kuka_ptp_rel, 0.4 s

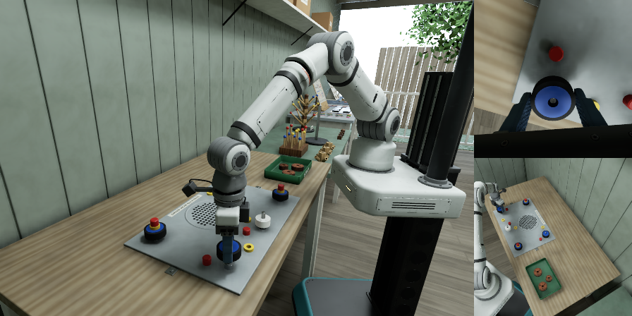R joints -40 53 76 0 51 40, 556 421 55, -1 -1 -100, 0 -100 1, 57. Torso joints 555. Base. Camera 525 928 448, 3 -95 -32, -100 -3 2

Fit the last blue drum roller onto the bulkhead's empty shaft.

PTP_REL {A1 0.01, A2 1.89, A3 -0.16, A4 0.00, A5 -1.74, A6 -0.01}
GRIP(43.9)
